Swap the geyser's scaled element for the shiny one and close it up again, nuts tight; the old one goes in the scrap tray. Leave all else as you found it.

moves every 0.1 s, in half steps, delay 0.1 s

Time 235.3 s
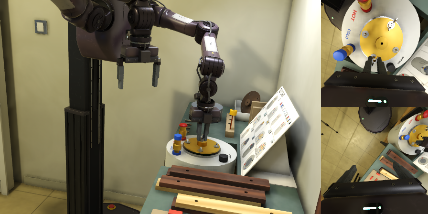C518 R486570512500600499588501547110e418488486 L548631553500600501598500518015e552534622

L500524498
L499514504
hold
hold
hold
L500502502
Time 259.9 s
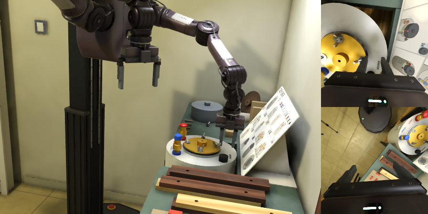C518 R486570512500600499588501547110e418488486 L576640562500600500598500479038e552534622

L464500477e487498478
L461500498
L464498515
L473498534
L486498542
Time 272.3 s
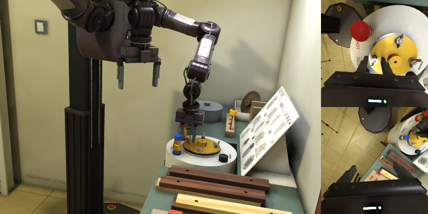C518 R486570512500600499588501547110e418488486 L537639569500600500597500478038e555535632

hold
L498498500500498500500
L484498488
L470496474
L463496479
L463498495
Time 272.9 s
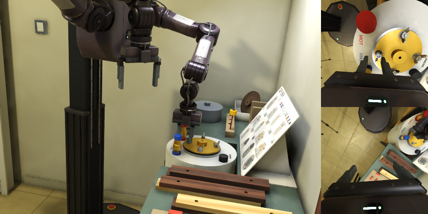C518 R486570512500600499588501547110e418488486 L533639565500600500598500479038e554536628

L468498517
L475498534
L488500546e512494527
L505500548
L520500542
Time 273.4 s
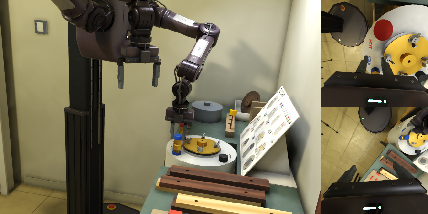C518 R486570512500600499588501547110e419488486 L527639571500600500598500478038e555536630

L533500530
L538500509
L535500489
L524498472
L510498460
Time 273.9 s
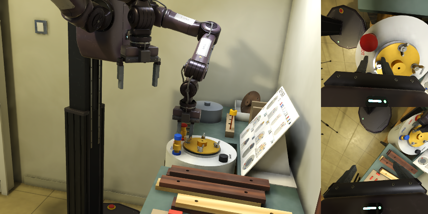C518 R486569512500600499588501547110e418488486 L535639574500600500598500479038e557535636

L492498457
L478498459
L466498477
L461500496
L464498515e500498500
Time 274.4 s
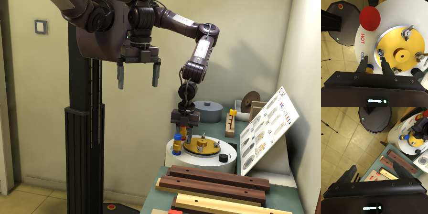C518 R486570512500600499588501547110e418488486 L531639565500600501598500479038e553536627

L472498532
L490500546
L505500550
L520500544
L533500530
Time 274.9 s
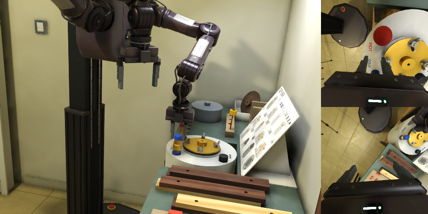C518 R486570512500600499588501547110e418488486 L528639573500600500598500478038e555536632

L536500509
L535500489
L526498470
L512498460
L492498457
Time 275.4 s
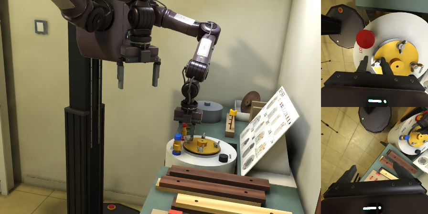C518 R486570512500600499588501547110e419488486 L536639572500600500598501479037e556535634

L476498461
L465500479
L461500496e494500485
L466498517
L472498532
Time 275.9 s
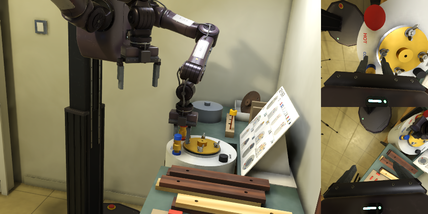C518 R486570512500600499588501547110e418488486 L529639565500600500598500479038e553536626

L488500544
L505500548
L520500544
L533498530
L538498509
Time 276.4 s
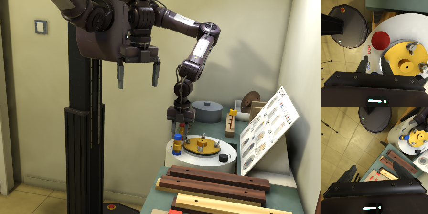C518 R486569512500600499588501547110e419488486 L529639575500600500598500478038e556536634

L535500489
L526500472
L512498460
L492498457
L476498461e484502458
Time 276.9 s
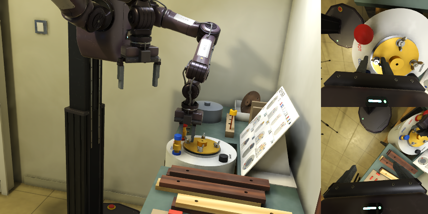C518 R486570512500600499588501547110e419488486 L536639569500600500598500479038e555536633

L466500477
L463500495
L464498517
L471498535
L488500546
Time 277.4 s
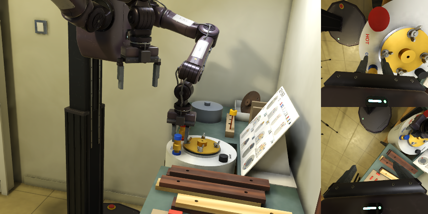C518 R486570512500600499588501547110e418488486 L527639566500600500598500479038e553537627

L505500548
L520500542
L533500530
L536500509
L535498489e501490492
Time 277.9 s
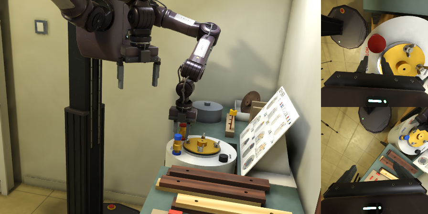C518 R486569513500600499588501547110e419488486 L531640576500600500598500478037e556536636

L526498470
L515498462
L506498473
L506498487
hold
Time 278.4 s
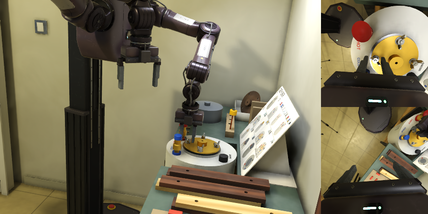C518 R486570512500600499588501547110e419488486 L536640569500600500598500479038e555535632

hold
L499498504500500500462
hold
hold
hold
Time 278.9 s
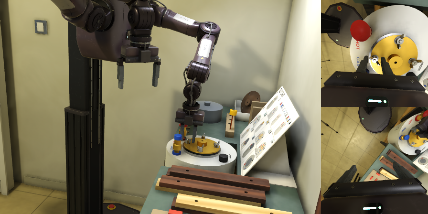C518 R486569512500600499588501547110e418488486 L537640569500600500598500479034e555535631

hold
hold
L499500504500508500500
L499500504500546500500
L499500504498586500500e499474482
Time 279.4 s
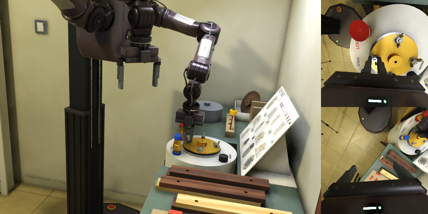C518 R486570512500600499588501547110e418488486 L537640569500600500596500472015e555535631

L499500504498604500500
L499500504500608498500
L500500502500608498500e494464473
L500498502500602500500
L500498502500566500500
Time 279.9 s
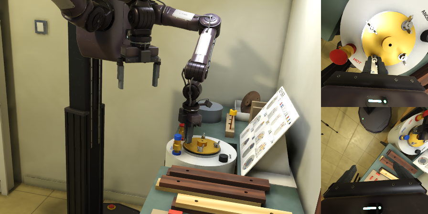C518 R486569512500600499588501547110e419488486 L537640569500600500532500405015e555526626

hold
hold
hold
L498498502498506500522
hold
hold
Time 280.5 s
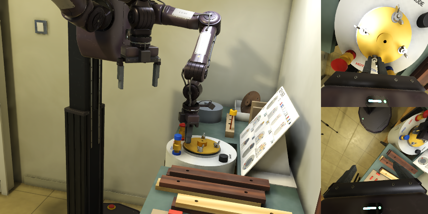C518 R486570512500600499588501547110e419488486 L537640569500600500514500401016e555524625

hold
hold
hold
L500494502
L500486502
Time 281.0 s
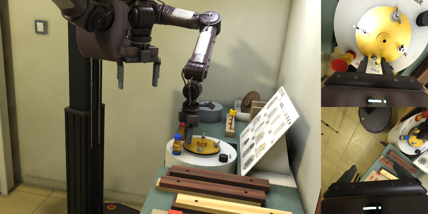C518 R486570512500600499588501547110e419488486 L537639569500600500512500401038e555524625

L498476502
L498470502
L499470504500494500500
L501472504500484500500
L507476507500474500500
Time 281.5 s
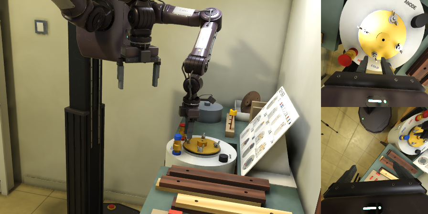C518 R486570512500600499588501547110e419488486 L537633569500600500516500401038e556520626

L516486514500468500500
L525494519500466500500
L529498522500464500500e509500517
L529498522500464500500e507502519
L529498522500466500500e507508521
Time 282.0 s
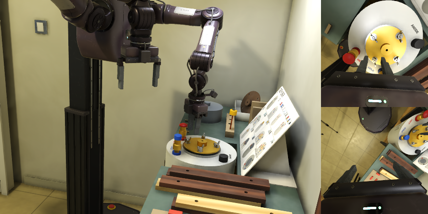C518 R486570512500600499588501547110e418488486 L543630573500600500546500411038e558519632

L529498522500466500500
L529500522500466500500
L531500522500466500500
L531500522500464500500
L523508519500470500500
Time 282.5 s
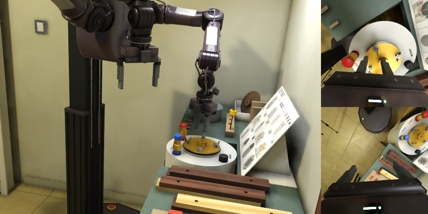C518 R486570512500600499588501547110e418488486 L551630578500600500572500431038e559521640

L514526514500482500500
L507534507500492498500
L503532504
L500526502500500500500
L498518502
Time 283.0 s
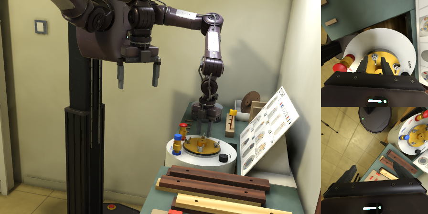C518 R486570512500600499588501547110e418488486 L555637580500600500580500441038e559526642

L498512502
hold
hold
L498498502500500500462
hold
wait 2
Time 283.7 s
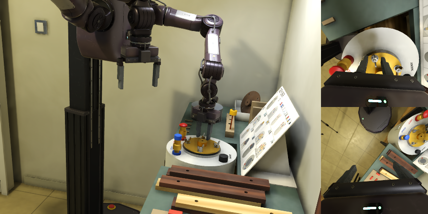C518 R486570512500600499588501547110e418488486 L555640580500600500580500441038e559528641

hold
hold
L499498504500506500500e499494496
L499498504500544500500e500482486
L499498504500586500500
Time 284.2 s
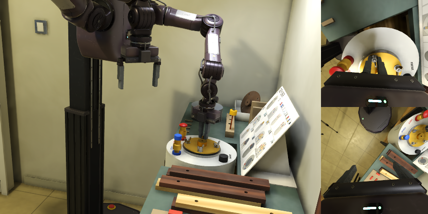C518 R486570512500600499588501547110e418488486 L555640580500600500577500436015e559527641

L498498502500604500500e498488488
L498498502500602500500e499498492
L498498502498566500500
hold
L498498502500510500500
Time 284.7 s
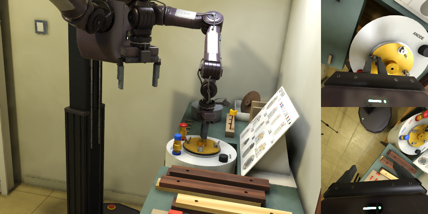C518 R486570512500600499588501547110e418489487 L555640580500600500515500401015e559524639

hold
hold
L498498502500506500522
hold
hold
hold
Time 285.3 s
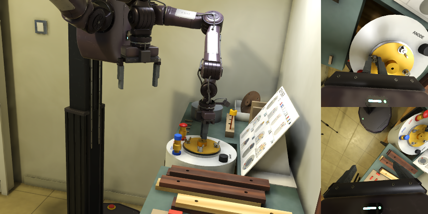C518 R486570512500600499588501547110e418489487 L555640580500600500514500401016e559524638

hold
hold
L500498502
L500490502
L498480502
